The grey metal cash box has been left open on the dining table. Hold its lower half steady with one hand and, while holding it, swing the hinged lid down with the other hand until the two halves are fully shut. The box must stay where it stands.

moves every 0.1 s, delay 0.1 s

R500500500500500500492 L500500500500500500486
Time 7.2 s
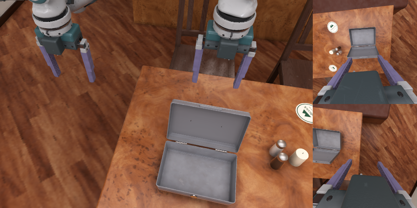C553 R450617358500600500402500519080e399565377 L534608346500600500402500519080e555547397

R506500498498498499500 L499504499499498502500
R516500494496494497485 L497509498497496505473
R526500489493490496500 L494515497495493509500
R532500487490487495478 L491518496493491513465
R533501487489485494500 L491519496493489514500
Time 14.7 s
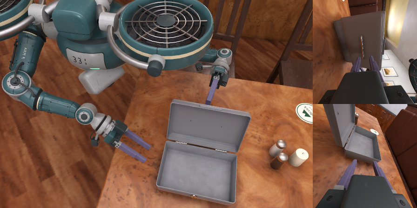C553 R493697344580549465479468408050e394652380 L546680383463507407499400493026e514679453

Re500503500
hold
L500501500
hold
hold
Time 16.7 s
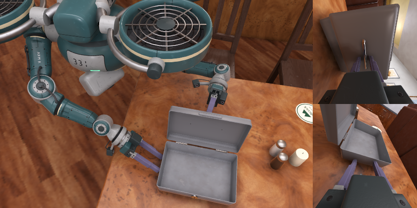C553 R505708341580549465478468408050e410658382 L541680362463507407498400493026e516685444

L499497491
L500498496
hold
hold
hold
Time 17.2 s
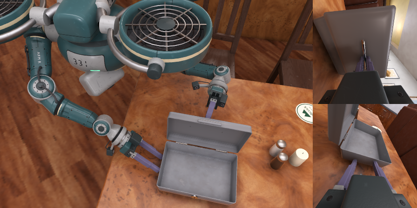C553 R505708341580549464478468408050e410658382 L540679359463507407498400493008e516685443

hold
hold
L500501497505500499500
R502499501500500500500 L499500494510500498500
L498500489516500496500
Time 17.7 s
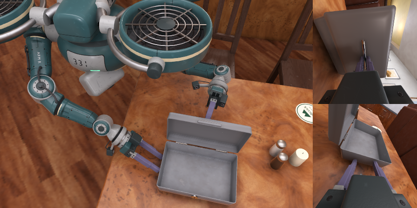C553 R505708340580549464478468408050e410658382 L540678358463512408497401488008e518684444

L498500486519500495500
L497501484521500495500
L497502484521500495500
L497503485520500495500
L497505485520500495500
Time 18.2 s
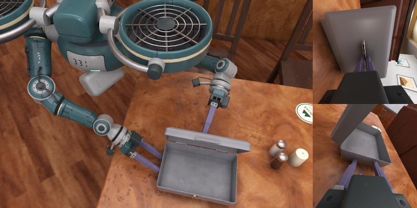C553 R505708340579549464478468408050e410658382 L538678350466545418490411455008e534674444

L497506485520501495500
L497507486521501495500
L497508487521501495500
L498509488521500495500
L498510488521500495500
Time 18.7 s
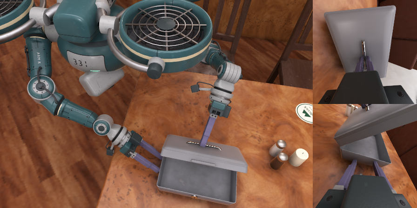C553 R505708340579549464478468408050e410658382 L537681343471573439484433427008e551660430

L498511489521500495500
L498512490521501495500
L498512491521501495500
L499513491521500495500
L499513492520500494500
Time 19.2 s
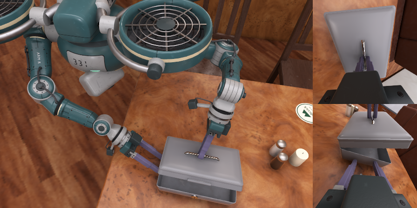C553 R505708340579549464478468408050e410658382 L535687336477592469480464409008e558642409

L499513494518500495500
L499511496516501496500
L499509497512501497500
L500507498508501498500
L500505499504500498500
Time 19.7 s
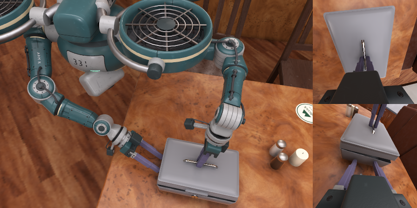C553 R505708340580549464478468408050e410658382 L535692334482598492479489403008e554629393

L500504499502500499500
L500503499
L500502499500501500516
R501500500
hold
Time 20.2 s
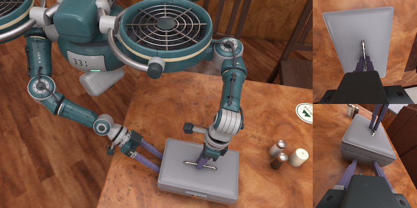C553 R505708341580549464478468408050e410658382 L535693333483598495479491403008e553628391

hold
hold
hold
hold
hold
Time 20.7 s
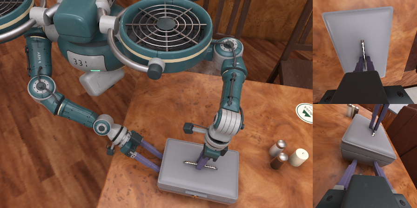C553 R505708340580549464478468408050e410658382 L535693332483598494478490403018e553628391

hold
hold
hold
hold
R498500502 L501496504501499500517
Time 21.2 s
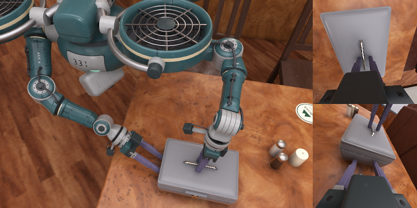C553 R505708340580549464478468408050e410658382 L535693332483598494478490403023e553628391

R493498503500499500500 L501488505501499500532
R484490505 L502477507500500500500
R477481505 L502469511
R473475506 L504468519
R472475506 L505471525
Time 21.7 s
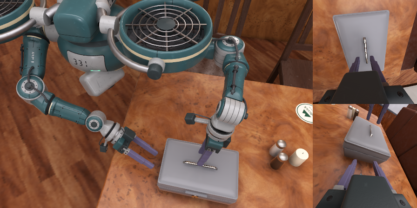C553 R497701343580549465479468408050e399655380 L536682337483598493478490403040e555629396

R477479505 L505480525
R482484504 L504487521
R491491502 L503495512
hold
hold
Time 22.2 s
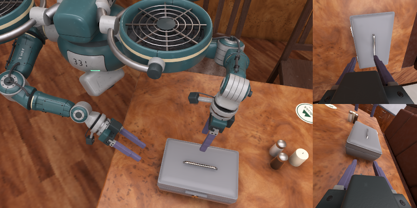C553 R489694344580549465479468408050e390651380 L538675346483598494478490403055e557634401

hold
hold
hold
hold
hold
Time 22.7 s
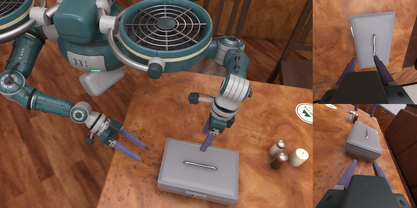C553 R489695344580549465479468408050e390651380 L538676346483598494478490403055e557634401

hold
hold
hold
hold
hold
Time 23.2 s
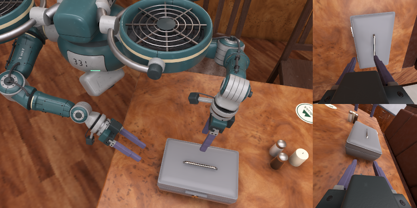C553 R489695344580549465479468408050e390651380 L538676346483598494478490403055e557634401

hold
hold
hold
hold
hold
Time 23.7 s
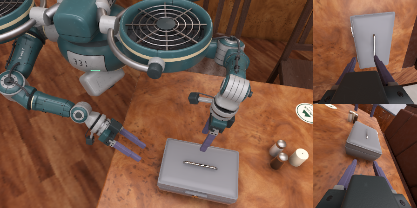C553 R489695344580549465479468408050e390651380 L538676346483598494478490403055e557634401

done
